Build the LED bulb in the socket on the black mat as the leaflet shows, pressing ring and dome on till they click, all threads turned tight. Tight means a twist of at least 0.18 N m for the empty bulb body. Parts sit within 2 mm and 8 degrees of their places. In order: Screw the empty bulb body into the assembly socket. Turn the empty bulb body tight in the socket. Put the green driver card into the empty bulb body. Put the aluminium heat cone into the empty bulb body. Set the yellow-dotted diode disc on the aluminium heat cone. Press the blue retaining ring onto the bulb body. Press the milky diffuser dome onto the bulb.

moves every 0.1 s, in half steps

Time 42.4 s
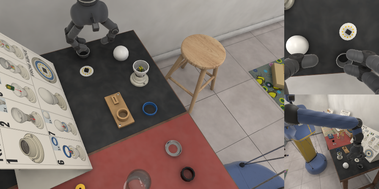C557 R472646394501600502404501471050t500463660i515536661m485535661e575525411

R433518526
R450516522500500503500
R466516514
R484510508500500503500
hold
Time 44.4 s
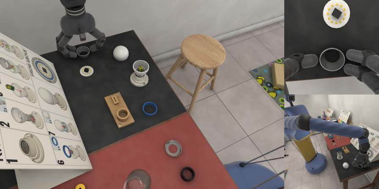C557 R460662400501600500404501472050t500463660i515536661m485535661e566542399

R502496497i500494499m500495499
R504494498
Rt500502500i500494500m500494500
Rt500507500i500495500
Ri500495500m500495500
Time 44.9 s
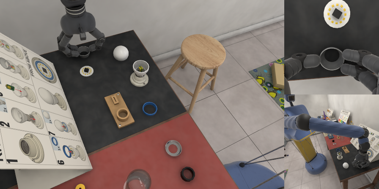C557 R460662400501600500404501472038t500468659i515529661m485529661e566541400

Rt500502499i500499499m500499499
Rt500502498i500497498m500497498
hold
R502496497m500498499
R502482497t500503499
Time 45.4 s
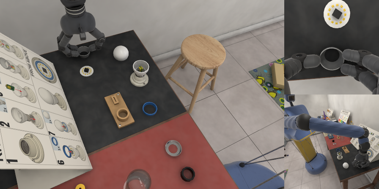C557 R460661400501600500404501472038t500468659i515529660m485529660e566541399

R505466497
R517450491e512466514
R535444482e522454530
R554442474e534452547
R567448466e541456555
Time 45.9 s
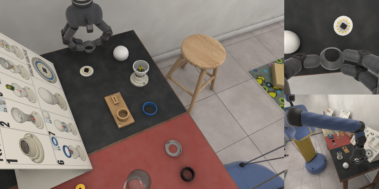C557 R468649396500600501404500472038t500468659i515529660m485529660e572530408

R577454464498500499500e542456553
R579462461
R581468459
R582472458
R585476457e537478540
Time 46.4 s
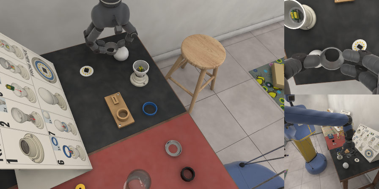C557 R490640385499600500404499472038t500468659i515529660m485529660e585519423

R585480457e536480536
R582484458498500499500e532488533
R578490459e529494531
R568498465
R555504472
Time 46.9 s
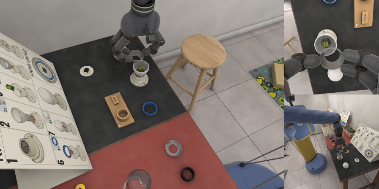C557 R510638375499600500404499472038t500468659i515529660m485529660e594514433

R536514480
R520518488
R508514493
hold
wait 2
R501500498
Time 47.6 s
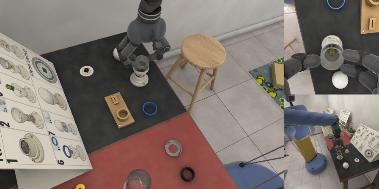C557 R514641373500600500404500472038t500468659i515529660m485529660e595516434

R500504497501500498500
R500508497
R500508497
R500508497
R500508497
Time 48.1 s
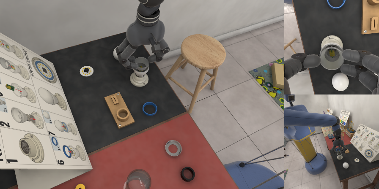C557 R513644373500600500404501472038t500468659i515529660m485529660e594518434

R501508498
R501508498
R502508497
R501506496e494504495
R500504497
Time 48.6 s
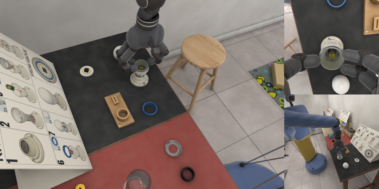C557 R513646373500600500404501472038t500468659i515529660m485529660e593519434

R501502498
R503504500
R501498498
hold
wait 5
Rt500501500i500499500m500499500
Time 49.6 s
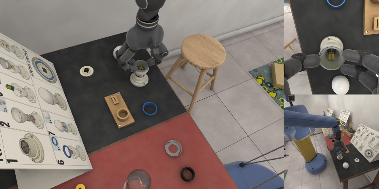C557 R513647373500600500404500472038t500468659i515529660m485529660e593519434

Rt500499500i500501500m500501500
Rt500498500i500502500m500502500
Rt500497500i500504500m500504500
Rt500496500i500505500m500505500
Rt500495502i500507503m500507503
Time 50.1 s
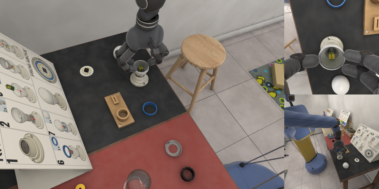C557 R513647373500600500404500472043t500466659i515531660m485531660e593519434

Rt500497502i500507504m500507504
R502496497i500503503m500504503
R502492497i500500501m500501501
R501488498m500499500
R501488498t500500501
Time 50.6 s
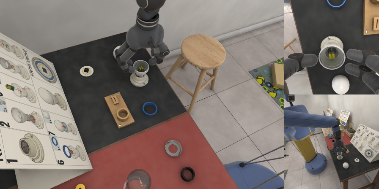C557 R513646373500600500404500472053t500462661i515537664m485537664e594519434

hold
hold
R500478497t500501499i500498498m500498498
R494460498t500510497i500490497m500490497
R468466502503508500500t500512497i500488497m500488497
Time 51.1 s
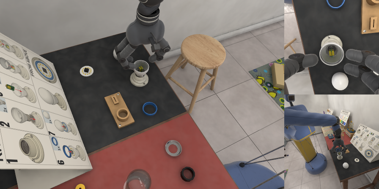C557 R513642374500600500404500472047t500465661i515534662m485534662e594516434

R437486506501518498500t500509498i500490498m500490498e466508466
R413502508500524500500i500494499m500494499e455518454
R403508510502526501500t500505500i500495500m500495500e450524448
R402512512502530501500t500504499i500500499m500500499e446536445
R403514513500532503500t500501500i500497500m500497500e446540442
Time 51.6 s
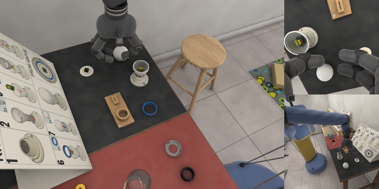C557 R493641376501600500400501490025t500475659i515523660m485523660e583521421

R409518512500530503500t500498500i500499500m500499500
R413522510503530502500t500499499i500497499m500497499
R424526509503530502500t500500499i500499500m500499500
R439530506502528504500t500503499i500498499m500498499
R459530506502524504500t500501500i500500501m500500501
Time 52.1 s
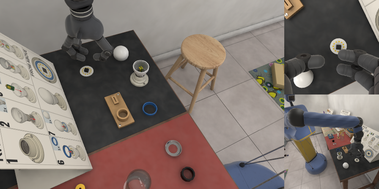C557 R468649380501600500402501521022t500476658i515521660m485521660e570532405

R478528503503520502500t500502500i500499500m500499500
R490516500502512501500t500501501i500500501m500500501
hold
R501496498
hold
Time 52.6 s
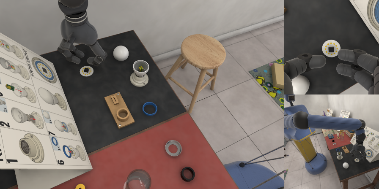C557 R465653380501600500405501531020t500478659i515520660m485520660e568537402

hold
hold
R503514500500502503500e497510498
R506530502500504503500
R506540502
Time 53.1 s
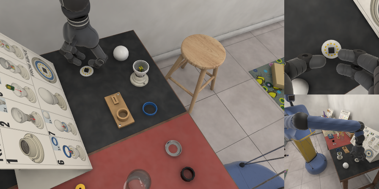C557 R465657381500600500405500532020t500478659i515520660m485520660e568538403

R503538500
R501532496
R501520496
R502508497
hold
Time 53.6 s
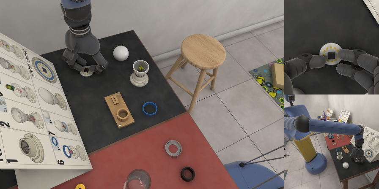C557 R465664381500600500405500532020t500478659i515520660m485520660e568543403

hold
hold
Rt500504500i500495500m500495500
Rt500505500
Ri500494500m500494500
Rt500504500i500494500m500494500
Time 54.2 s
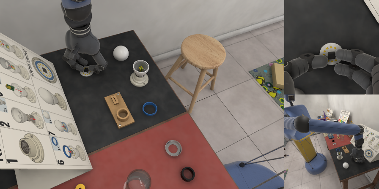C557 R465664381500600500405499532011t500482659i515516660m485516660e568543404

Rt500503500i500494500m500494500
Rt500503500i500494500m500494500
Rt500500499i500499499m500498499
Rt500501498i500498498
Rt500502498i500497498m500500499
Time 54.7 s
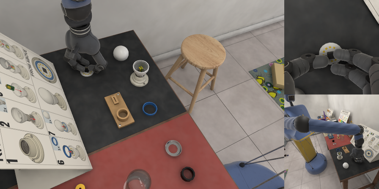C557 R465664381500600500405500532005t500483659i515512661m485509660e568543404

Rt500503498m500499499
Rt500503499
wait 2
R501482498500492500500
R504464498500480500500
R517448495500460500500
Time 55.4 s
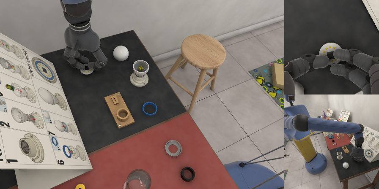C557 R466660381499600500402499522005t500484659i515513661m485509659e568540404

R529440492500440500500e514438511
R549436490500426500500
R566438488500418500500
R580448486501412498500
R584456484501408498500e541426529
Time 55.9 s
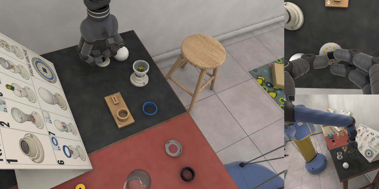C557 R482645378498600501414499450005t500484659i515513661m485509659e578520414

R586462484500404497500e541428525
R588466482500406497500e540436524
R588474482500408497500
R584482484500412497500e537476534
R574494487500418497500e529492531
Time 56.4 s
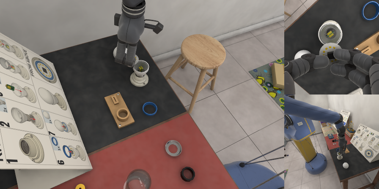C557 R505638374498600500482500402005t500484659i515513661m485509659e590503422

R560502489500426497500
R539512490500442497500
R521518493500460497500e497518508
R507512495500480497500e495524509
R501502498
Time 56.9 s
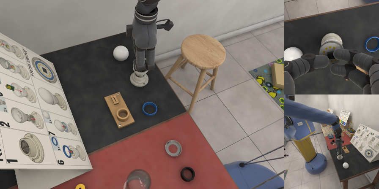C557 R511642373500600500521500402005t500484659i515513661m485509659e593503426

R501498498
Ri500496498
hold
R501502496500496500500
R501506493500492500500
R501508493
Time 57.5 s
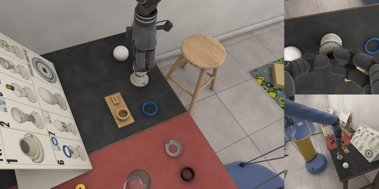C557 R512643372500600500524500403005t500484659i515513661m485509659e592504425

R501508496502498501500
R501506498
R501504498
R501504498
R501504498
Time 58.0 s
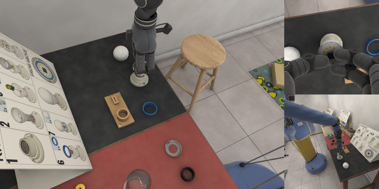C557 R512645373500600500525500403005t500484659i515513661m485509659e592505425

R500502497
R501502496
R502502497
R501502498
R501502498
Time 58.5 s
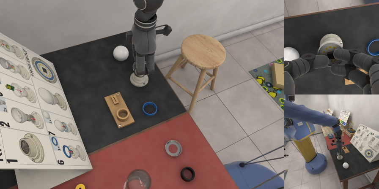C557 R512646372500600500525500403005t500484659i515513661m485509659e591506425

R501498498
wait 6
Rt500501499i500498499
Rt500499500i500501500
Rt500498500i500502500m500502500
Rt500497500i500504500m500504500
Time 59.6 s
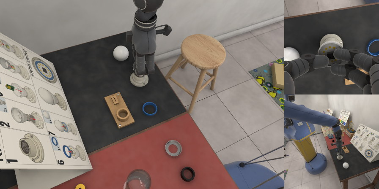C557 R512646373500600500525500403006t500483659i515513661m485509659e591506425

Rt500496500i500505500m500505500
Rt500496500i500506500m500509501
hold
Rt500499500
Ri500501499m500503500
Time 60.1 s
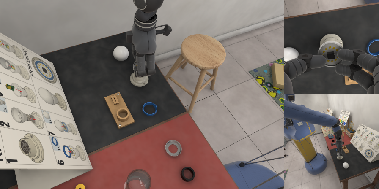C557 R512647373500600500525500403019t500478659i515520661m485519660e591506425

hold
Rm500501500
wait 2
R501476496t500495500i500506500m500506500
R503456492500496500500t500486500i500514500m500514500
R511452470500486500500t500485503i500515503m500515503
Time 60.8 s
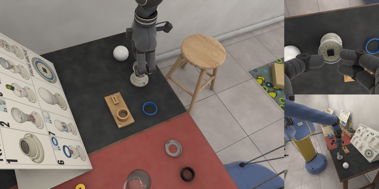C557 R512642372500600500526500403031t500473659i515526660m485526660e593504425

R521462445500476500500t500490502
R526480421500466500500e483480466
R530498407500460500500e475486457
R531520405500458500500e466500456
R528532415498458499500e465512460
